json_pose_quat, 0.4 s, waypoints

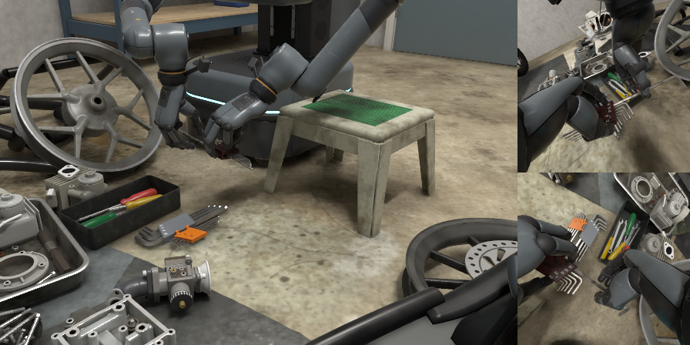R 455 137 161, -60 8 -79, 78 -15 -61, 20, tips 17 29 124, 25 65 125, 6 65 125, -13 40 66. L 452 230 161, -1 -30 -95, -99 17 -4, 36, tips 17 -21 123, 26 -73 125, 6 -73 125, -14 -43 56. Camera 1140 906 539, -70 -58 -42, -64 77 1
{"right": {"position": [0.455, 0.137, 0.161], "rotation": [0.236, -0.726, -0.608, 0.217], "gripper": 0.020, "thumb": [0.017, 0.029, 0.124], "index": [0.025, 0.065, 0.125], "middle": [0.006, 0.065, 0.125], "ring": [-0.013, 0.040, 0.066]}, "left": {"position": [0.452, 0.230, 0.161], "rotation": [0.103, 0.636, -0.756, 0.111], "gripper": 0.036, "thumb": [0.017, -0.021, 0.123], "index": [0.026, -0.073, 0.125], "middle": [0.006, -0.073, 0.125], "ring": [-0.014, -0.043, 0.056]}}

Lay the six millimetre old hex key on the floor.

{"right": {"position": [0.456, 0.137, 0.160], "gripper": 0.001, "thumb": [0.017, 0.039, 0.124], "index": [0.024, 0.055, 0.125], "middle": [0.006, 0.054, 0.125], "ring": [-0.013, 0.041, 0.066]}, "left": {"rotation": [0.103, 0.636, -0.757, 0.112], "gripper": 0.021, "thumb": [0.021, -0.048, 0.115], "index": [0.024, -0.054, 0.120], "middle": [0.006, -0.064, 0.122], "ring": [-0.013, -0.042, 0.057]}}
